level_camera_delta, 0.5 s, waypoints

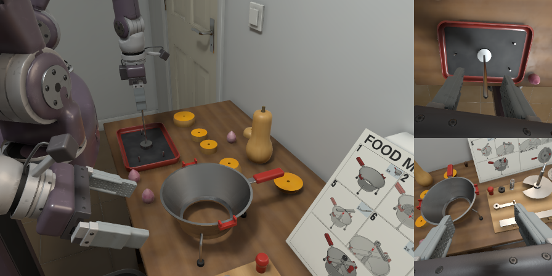R -114 340 342, 78 55 31, 34 5 -94, 94. L -202 405 871, 3 100 2, 23 1 -97, 58. Base. Camera 574, 0 52 85, 100 0 0

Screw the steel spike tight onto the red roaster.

R500500500 L477517494500509485500 B500500500
